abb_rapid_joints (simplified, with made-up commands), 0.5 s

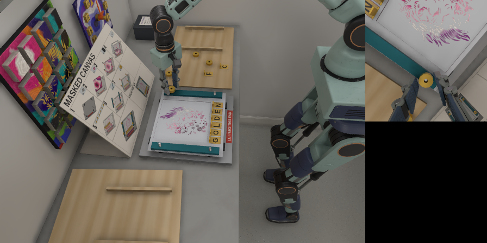R joints 18 54 31 80 -30 55 -122, 615 5 81, -1 0 -100, 62 79 -1, 36. Torso joints 426. Base. Camera 429 731 799, 13 -61 -78, -99 -13 -6
MoveAbsJ [18.2,53.6,30.5,80.1,-30.3,54.9,-122.1], v10, fine, tool0;
g_MoveTo 36.3;
Set_torso [426.3];
Set_base [0.0,0.0,0.0];

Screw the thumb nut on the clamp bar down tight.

MoveAbsJ [19.6,54.3,32.6,80.1,-32.1,55.5,-131.3], v20, fine, tool0;
g_MoveTo 20.3;
Set_base [0.0,0.1,0.0];
